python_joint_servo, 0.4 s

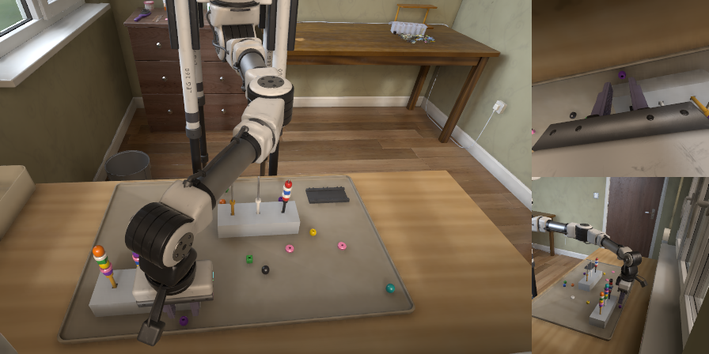R joints -15 88 93 49 -94 -91 145, 892 -119 836, -10 0 -100, 2 -100 0, 29. Torso joints 613. Base. Camera 1180 -34 1366, -76 12 -63, 11 99 5
arm.servo_j([-0.254, 1.538, 1.621, 0.856, -1.635, -1.588, 2.523])
arm.gripper.move(0.029)
torso.move(0.613)
base.move(0.000, 0.000, 0.000)

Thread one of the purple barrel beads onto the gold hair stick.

arm.servo_j([-0.252, 1.531, 1.620, 0.861, -1.629, -1.581, 2.514])
